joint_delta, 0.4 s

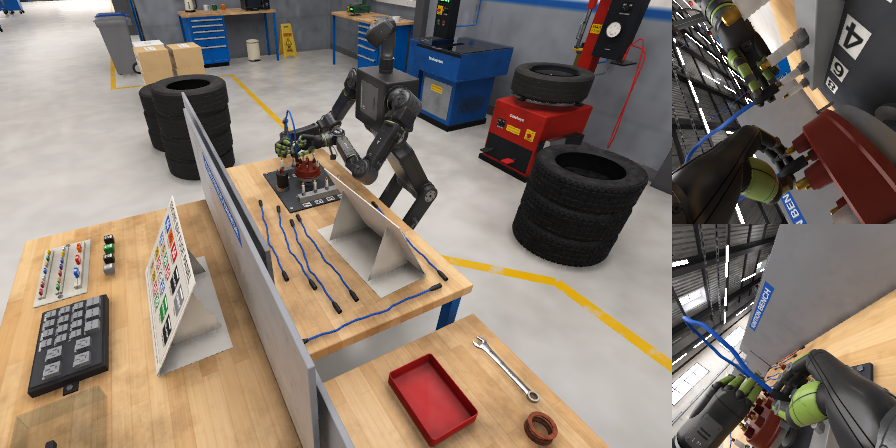R joints 13 31 -19 84 130 -58 -7, 452 -111 957, -29 95 4, 95 29 7, 9, tips 15 33 125, 24 57 125, 5 58 126, -10 43 56, -22 42 51. L joints 41 13 -85 114 -44 -94 -9, 459 12 988, 79 60 -9, -61 80 1, 9, tips 15 -35 124, 24 -60 125, 7 -58 125, -10 -43 56, -22 -42 51. Torso joints 458. Base. Camera 902 1472 1708, -32 -74 -59, -92 40 0

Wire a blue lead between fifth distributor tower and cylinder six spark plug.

R500500499498498500499491t501521493i498491496m500489495r500500500l500500500 L500500500499501500500491t504471487i497515494m499513493r500501500l501501501 B500500500
